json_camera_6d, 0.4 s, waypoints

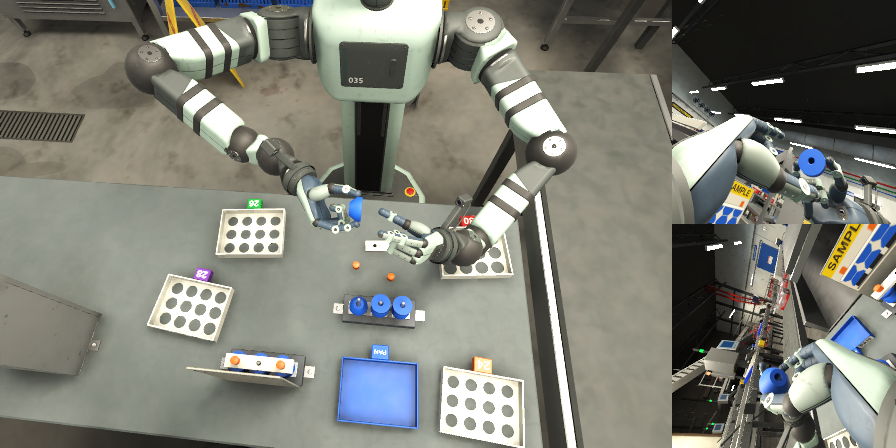R 29 -23 642, 87 3 -50, -5 100 -2, 23, tips 12 15 104, 12 63 105, 6 37 56, -9 35 49. L 79 0 643, -89 -44 -9, 11 -42 90, 52, tips 12 5 105, 12 -83 106, 5 -37 62, -8 -34 55. Base. Camera 1771, -4 -43 -90
{"right": {"position": [0.029, -0.023, 0.642], "rotation": [-0.494, -0.038, -0.868, -0.049, 0.999, -0.016], "gripper": 0.023, "thumb": [0.012, 0.015, 0.104], "index": [0.012, 0.063, 0.105], "middle": [0.006, 0.037, 0.056], "ring": [-0.009, 0.035, 0.049]}, "left": {"position": [0.079, 0.000, 0.643], "rotation": [0.434, -0.794, -0.425, 0.111, -0.421, 0.900], "gripper": 0.052, "thumb": [0.012, 0.005, 0.105], "index": [0.012, -0.083, 0.106], "middle": [0.005, -0.037, 0.062], "ring": [-0.008, -0.034, 0.055]}, "base": [0.000, 0.000, 0.000]}

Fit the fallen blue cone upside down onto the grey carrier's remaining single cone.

{"right": {"position": [0.031, -0.025, 0.639], "rotation": [-0.499, -0.038, -0.866, -0.051, 0.999, -0.014], "gripper": 0.007, "thumb": [0.013, 0.020, 0.103], "index": [0.013, 0.057, 0.104], "middle": [0.006, 0.037, 0.056], "ring": [-0.009, 0.035, 0.049]}, "left": {"position": [0.078, -0.002, 0.641], "rotation": [0.441, -0.795, -0.416, 0.106, -0.414, 0.904], "gripper": 0.052, "thumb": [0.012, 0.004, 0.105], "index": [0.013, -0.082, 0.106], "middle": [0.005, -0.037, 0.062], "ring": [-0.008, -0.034, 0.055]}, "base": [0.000, 0.000, 0.000]}
